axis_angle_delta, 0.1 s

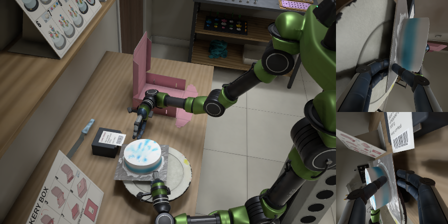R 631 -212 114, 24 85 -47, -14 -45 -88, 21, tips 0 -19 146, 12 19 147, -12 18 147. L 531 32 120, 16 -87 -47, 9 -46 88, 0, tips 0 7 145, 12 -8 147, -12 -7 147. Base. Camera 523 826 1221, -2 -74 -68, -100 -2 5

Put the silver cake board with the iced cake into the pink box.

right position: -0.3 1.1 -2.1; rotation: 0.03 0.06 -1.00 1.0; thumb: 0.0 0.0 0.0; index: 0.0 0.0 0.0; middle: 0.0 0.0 0.0
left position: -0.1 0.0 0.0; rotation: 0.18 -0.20 -0.96 0.1; gripper: 0.0; thumb: 0.0 -1.9 -1.0; index: 0.0 1.9 -1.0; middle: 0.0 1.9 -1.0
base: 0.0 0.0 0.0
